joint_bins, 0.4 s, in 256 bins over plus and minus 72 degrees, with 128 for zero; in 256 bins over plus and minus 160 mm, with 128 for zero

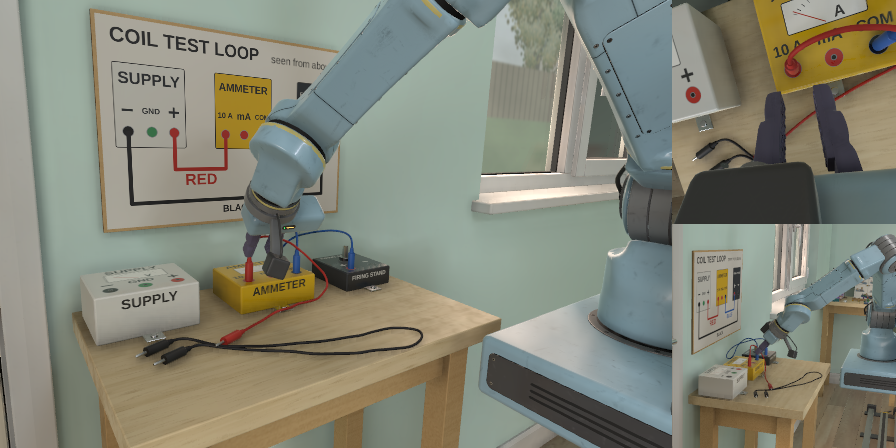R joints -97 51 -56 110 14 19 44, 432 406 104, 64 -5 -77, -8 -100 -1, 21. Torso joints 506. Camera -141 685 264, 79 -58 -19, -59 -81 4

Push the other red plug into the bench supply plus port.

146 121 141 110 128 182 123 76 128
